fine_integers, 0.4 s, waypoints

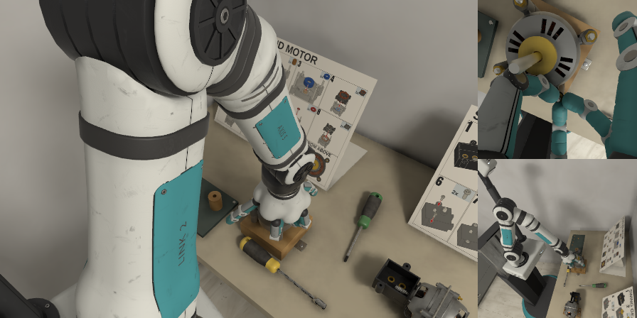R 402 179 122, 13 19 -97, -30 -93 -22, 7, tips 0 -10 133, 90 -29 145, 11 7 133, -5 11 133, -98 -31 141. Base. Camera 70 -178 817, 39 57 -73, 79 -61 -6
40245,17879,12169,-28953,4704,-1421,743,0,-1041,13297,9010,-2882,14471,1059,732,13326,-468,1090,13277,-9789,-3149,14129,0,0,0

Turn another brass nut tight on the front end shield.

40251,17875,12149,-28953,4689,-1429,1294,0,-1384,13302,10009,-3279,13877,1007,1035,13322,-697,1261,13274,-10439,-3407,13688,1,3,2
